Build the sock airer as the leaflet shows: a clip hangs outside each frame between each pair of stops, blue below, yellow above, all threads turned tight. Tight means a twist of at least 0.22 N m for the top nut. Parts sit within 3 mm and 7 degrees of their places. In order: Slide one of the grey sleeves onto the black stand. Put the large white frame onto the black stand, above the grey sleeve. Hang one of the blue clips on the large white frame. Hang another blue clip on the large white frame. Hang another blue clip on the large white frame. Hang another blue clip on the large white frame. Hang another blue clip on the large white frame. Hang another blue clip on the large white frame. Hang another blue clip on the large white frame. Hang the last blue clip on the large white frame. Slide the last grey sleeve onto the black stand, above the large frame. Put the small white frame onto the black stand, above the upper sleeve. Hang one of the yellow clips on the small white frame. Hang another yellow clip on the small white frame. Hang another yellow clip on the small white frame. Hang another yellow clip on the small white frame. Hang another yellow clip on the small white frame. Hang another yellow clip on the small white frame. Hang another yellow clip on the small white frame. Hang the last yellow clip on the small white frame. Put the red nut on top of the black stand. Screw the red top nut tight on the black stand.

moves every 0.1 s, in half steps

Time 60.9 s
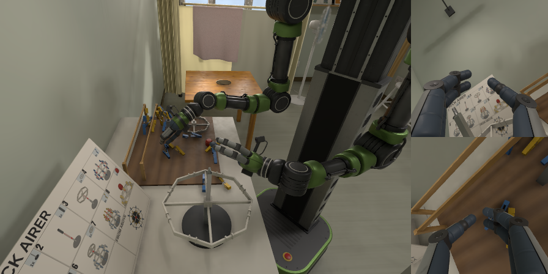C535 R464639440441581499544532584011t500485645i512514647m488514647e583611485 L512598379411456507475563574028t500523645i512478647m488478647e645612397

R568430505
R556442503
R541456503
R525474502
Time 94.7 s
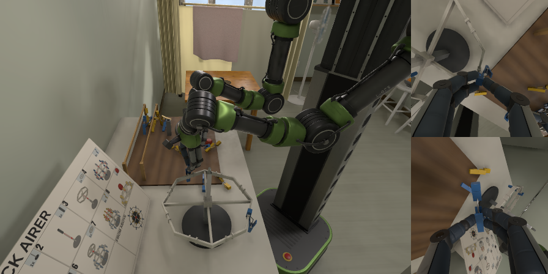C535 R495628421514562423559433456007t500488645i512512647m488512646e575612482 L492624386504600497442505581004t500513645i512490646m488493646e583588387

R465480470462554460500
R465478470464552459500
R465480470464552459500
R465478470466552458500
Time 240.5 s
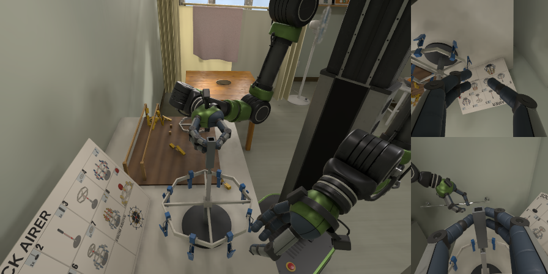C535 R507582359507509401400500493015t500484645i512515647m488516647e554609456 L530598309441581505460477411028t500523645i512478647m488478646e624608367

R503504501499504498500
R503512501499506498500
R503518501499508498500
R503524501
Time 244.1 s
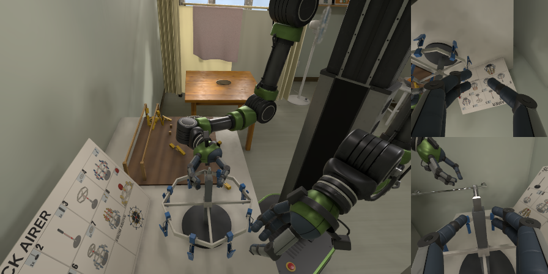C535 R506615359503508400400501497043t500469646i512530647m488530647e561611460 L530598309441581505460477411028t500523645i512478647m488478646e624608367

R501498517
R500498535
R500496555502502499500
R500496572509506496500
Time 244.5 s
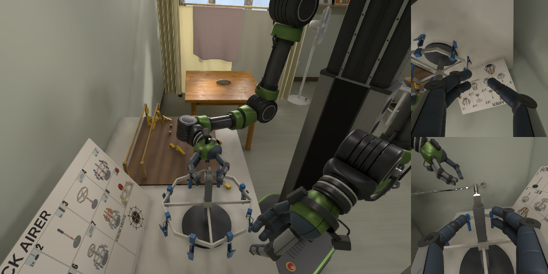C535 R506615364502508400400501498044t500469646i512530647m488530647e563611462 L530599309441581505460477411028t500523645i512478647m488478646e624608367

R497500582522514490500
R496506589535524484500
R495512592546534480500
R493514593550542475500
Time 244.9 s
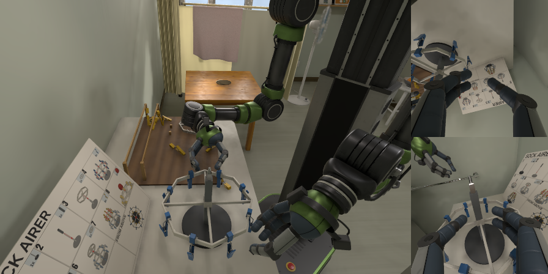C535 R505616377494522403401507508044t500469646i512530647m488530647e572612468 L530598309441581505460477411028t500523645i512478647m488478646e624608367

R493516593551546473500
R493516593550548471500
R492516594548550470500
R492516594545554469500
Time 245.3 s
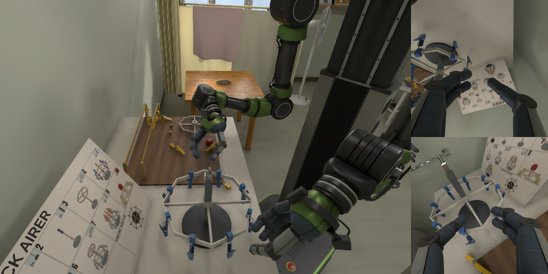C535 R503620396474556422411517542044t500469646i512530647m488530647e582612471 L530598309441581505460477411028t500523645i512478647m488478646e624608366

R491518592542556470500
R493518591539558469500
R493518591537560470500
R491518592533562470500
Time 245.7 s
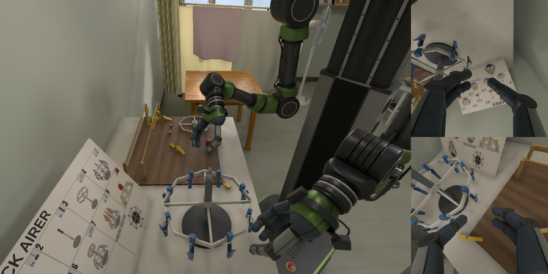C535 R501624412464578449434518573044t500469646i512530647m488530647e589611472 L530598309441581505460477411028t500523645i512478647m488478646e624608366

R491518592529564472500
R489520593527566472500
R489520593525566473500
R489520593522568477500
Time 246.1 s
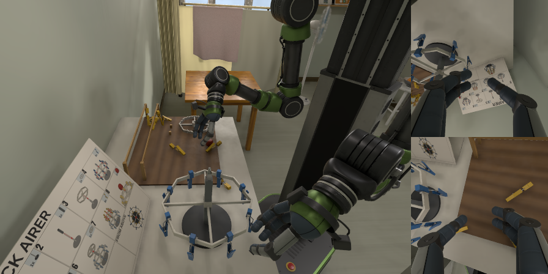C535 R499628429465591477470512595044t500469646i512530647m488530647e593610472 L530598309441581505460477411028t500523645i512478647m488478646e624608366

R488520591521570478500
R489520593517572479500
R487520593515572480500
R488522595512572484500
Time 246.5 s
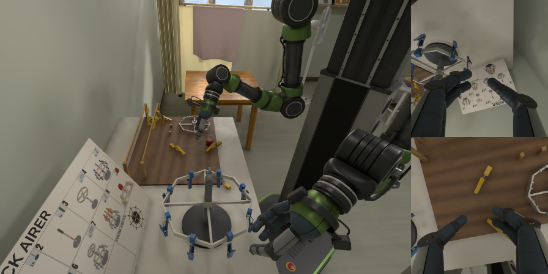C535 R497631443472596498508504600044t500469646i512530647m488530647e594610471 L530598309441581505460477411028t500523645i512478647m488478646e624608366

R487522593511574486500
R488522595508574488500
R488522595507576490500
R489522597506576493500
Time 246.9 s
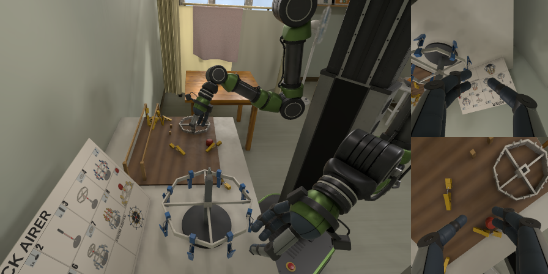C535 R495635462485598514555496583044t500469646i512530647m488530647e594610469 L530598309441581505460477411028t500523645i512478647m488478646e624608366

R487522598505576496500
R487522598503574501500
R487522598502574504500
R488524600501574506500
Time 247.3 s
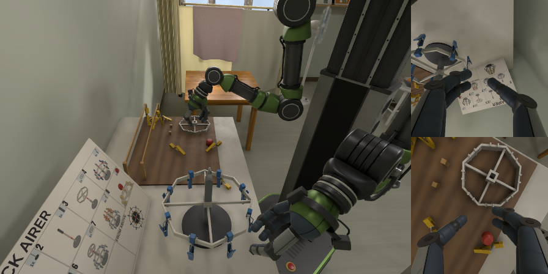C535 R493639479495598520586494551044t500469646i512530647m488530647e592610466 L530598309441581505460477411028t500523645i512478647m488478646e624608366

R488522600500574509500
R490520590500566509500
R493516571500552509500
R494510546501534506500
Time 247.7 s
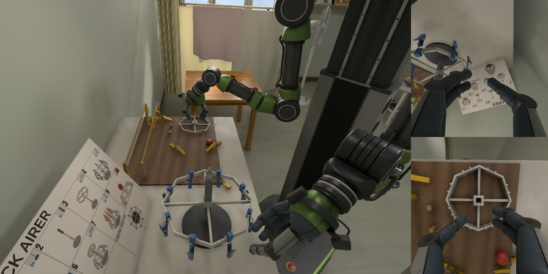C535 R491643494499598520599498516044t500469646i512530647m488530647e590611465 L530598309441581505460477411028t500523645i512478647m488478646e624608366

R497506523
hold
hold
R503498501
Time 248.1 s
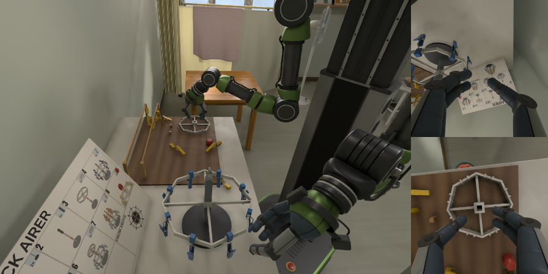C535 R491644498499598520600500505044t500469646i512530647m488530647e589611465 L530598309441581505460477411028t500523645i512478647m488478646e624608366

hold
R502502504
R502510504501500502500
R501522508
R502538510
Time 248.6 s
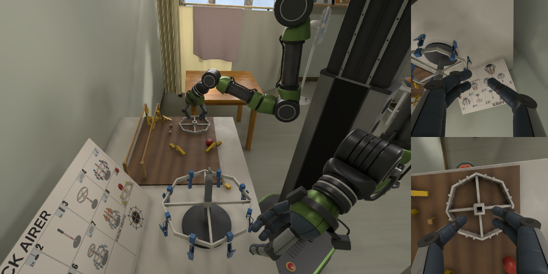C535 R490645498498598521600500505044t500469646i512530647m488530647e590611464 L530598309441581505460477411028t500523645i512478647m488478646e624608366

R501546513
R501544513
R500536511
R501524506
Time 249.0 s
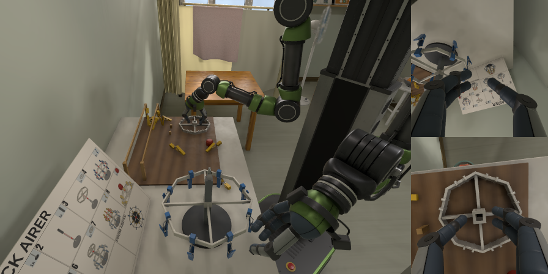C535 R490654501498598521600501505044t500469646i512530647m488530647e590610464 L530598309441581505460477411028t500523645i512478647m488478646e624608366

R502512504
R503504501
R503502501502500499500
hold
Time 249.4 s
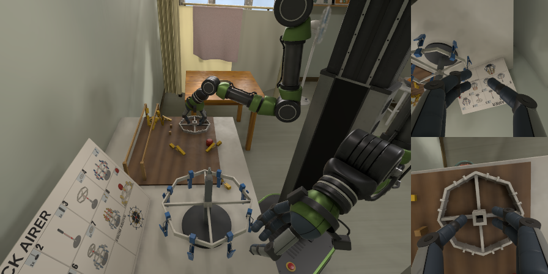C535 R490654501498598521600501505044t500469646i512530647m488530647e590610464 L530598309441581505461477411028t500523645i512478647m488478646e624608366

hold
R503502501t500500499
Rt500506500i500494500m500495500
Rt500505500i500494499
Ri500494499m500495500
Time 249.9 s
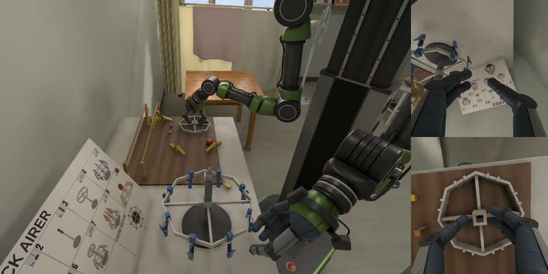C535 R490654501498598522600501505036t500472646i512525647m488526647e590610464 L530599309441581505460477411028t500523645i512478647m488478646e624608366

Rt500505500i500494500m500495500
Rt500505500i500495500m500495500
Rt500505500i500495500m500495500
Rt500505500i500495500m500495500
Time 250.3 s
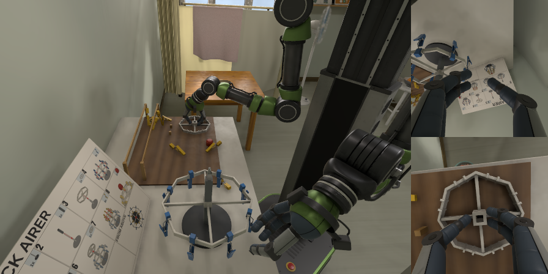C535 R490654501498598522600501505026t500477646i512520647m488520647e590610464 L530598309441581505460477411028t500523645i512478647m488478646e624608366

Rt500505500i500495500m500495500
Rt500505500i500499500m500495500
Rt500505500i500501500m500500499
Rt500503499i500496499m500497499
Rt500509497i500491497m500492497
Rt500514494i500486495m500487495
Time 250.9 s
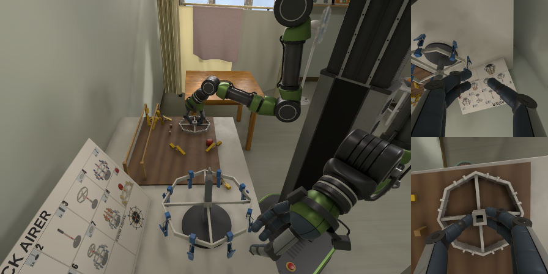C535 R490654501498598522600501505019t500482645i512518647m488518646e590610464 L530599309441581505460477411028t500523645i512478647m488478646e624608366

Rt500515494i500485495m500486495
R503496501i500486495
R503488501
R501472502
R501454502
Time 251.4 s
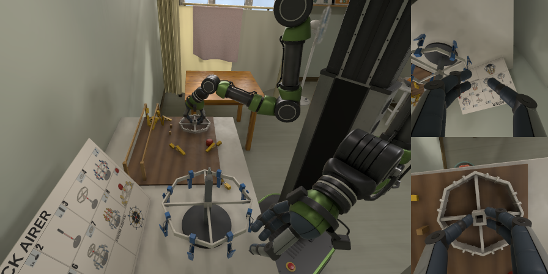C535 R490652501499598522600500505018t500482645i512517647m488517646e590610464 L530598309441581505460477411028t500523645i512478647m488478646e624608366

R498440495
R495432485500498500500
R485426461498492501500
R474418433498486501500
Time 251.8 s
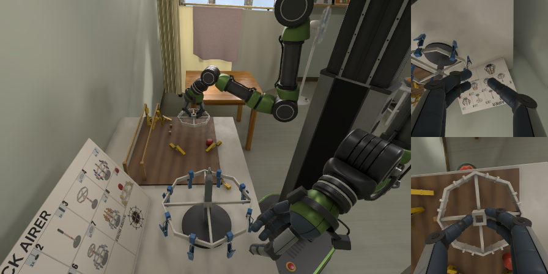C535 R489642498498598521600501507018t500482645i512517647m488517646e588611465 L530598309441581505460476411028t500523645i512478647m488478646e624608366

R465414404498480501500
R464412385500478500500
R464414376499476498500
R467414372497474499500
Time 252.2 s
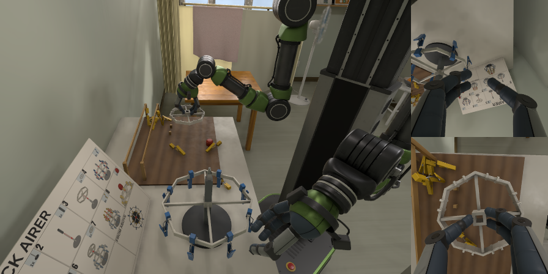C535 R482625477495598521598501521018t500482645i512517647m488517646e580612469 L530598309441581505461477411028t500523645i512478647m488478646e624608366

R469414372497472499500
R472414370497470499500
R473416367497468499500
R477416366497468499500
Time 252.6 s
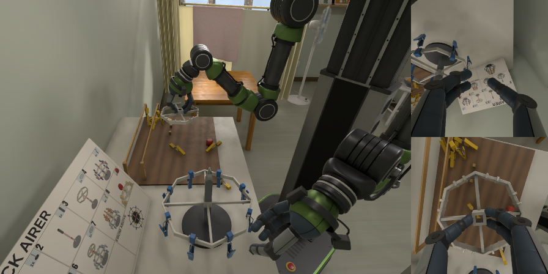C535 R477611454492598519592500538018t500482645i512517646m488517646e565611467 L530598309441581505461476411028t500523645i512478647m488478646e624608367

R481418364497466499500
R484420362497464499500
R489424363497462499500
R494426360497462499500
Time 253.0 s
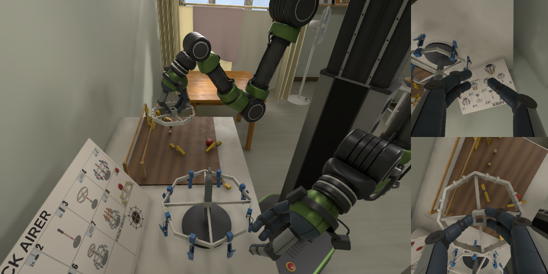C535 R474598430488598517582500557018t500482645i512517646m488517646e549608457 L530599309441581505461476411028t500523645i512478647m488478646e624608367

R500430359498460501500
R506432357498458501500
R517440357498454501500
R525446355497452499500
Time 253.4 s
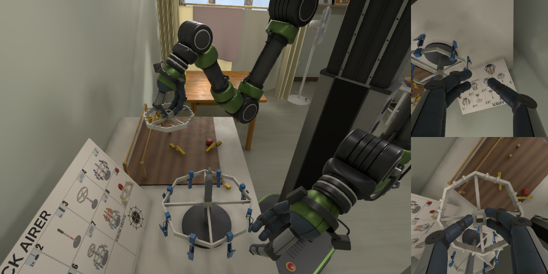C535 R475586405484598513565501576018t500482645i512517646m488517646e538601444 L530599309441581505461477411028t500523645i512478647m488478646e624608367

R538454356497448499500
R550464357498446501500
R563476362498442501500
R577488369498442501500
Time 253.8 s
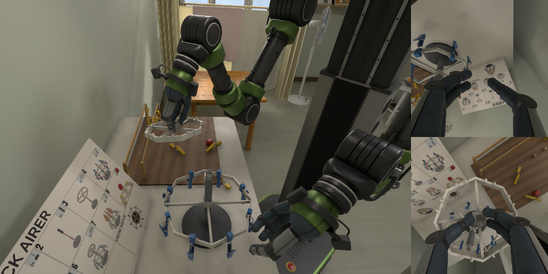C535 R483581380481598507536500593016t500483645i512514645m488518647e536595431 L530599309441581505461477411028t500523645i512478647m488478646e624608367

R592502378498440501500i500492497m500485495
R604518390499440503500
R605534411499446503500
R595548438500458500500
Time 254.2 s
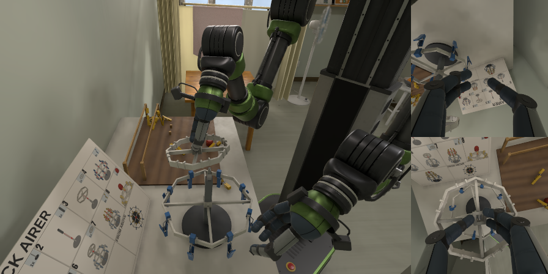C535 R500584361478598500503500600016t500483644i512514646m488518647e543595425 L530599308441581505461477411028t500523645i512478647m488478646e624608367

R569550463500472500500
R539542485500484500500
R516528497
hold
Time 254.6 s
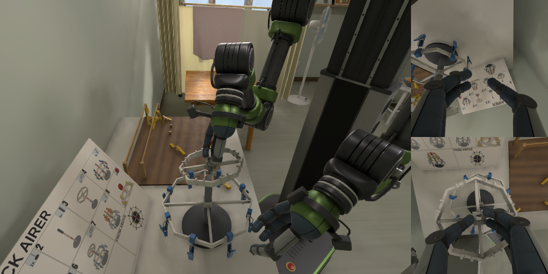C535 R507591357478598499494500600016t500483644i512514646m488518647e549598427 L530598309441581505460477411028t500523645i512478647m488478646e624608367

R501504502497500499500
R501500502
hold
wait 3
R500498504
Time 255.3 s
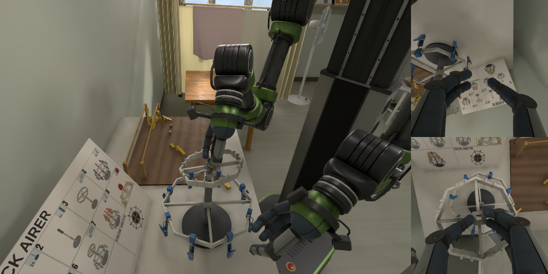C535 R507592357479598498494501600016t500483644i512514646m488518647e550599428 L530598309441581505461477411028t500523645i512478647m488478646e624608367

hold
hold
hold
R503498501508500507500
